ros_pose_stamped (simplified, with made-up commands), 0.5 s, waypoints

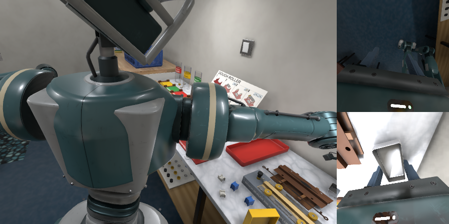R 195 -814 19, -17 -18 -97, 68 -73 1, 55. L 272 350 179, 0 0 -100, 0 -100 0, 74. Base. Camera -324 -159 597, 88 8 -48, 11 -99 4
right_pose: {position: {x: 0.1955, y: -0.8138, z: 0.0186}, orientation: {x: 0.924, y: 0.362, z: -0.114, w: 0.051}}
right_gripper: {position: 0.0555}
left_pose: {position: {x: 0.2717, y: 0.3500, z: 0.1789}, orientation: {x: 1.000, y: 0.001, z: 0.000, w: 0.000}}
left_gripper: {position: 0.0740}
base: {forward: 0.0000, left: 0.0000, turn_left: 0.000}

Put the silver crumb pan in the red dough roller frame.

right_pose: {position: {x: 0.1846, y: -0.7873, z: 0.1255}, orientation: {x: 0.924, y: 0.361, z: -0.115, w: 0.052}}
right_gripper: {position: 0.0510}
left_pose: {position: {x: 0.2717, y: 0.3500, z: 0.1791}, orientation: {x: 1.000, y: 0.001, z: 0.000, w: 0.000}}
